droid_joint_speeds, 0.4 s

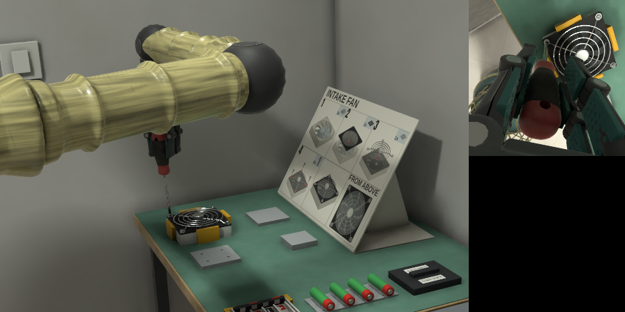R joints 90 3 90 84 -90 -90 -129, 702 259 197, 0 1 -100, 50 -87 0, 31. Torso joints 675. Base. Camera -109 -1119 631, 57 78 -28, 80 -60 -6

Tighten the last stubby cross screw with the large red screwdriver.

[0.00, 0.01, 0.00, -0.01, 0.01, 0.00, 1.85, 1.00, 0.001, 0.000, 0.000, 0.000]
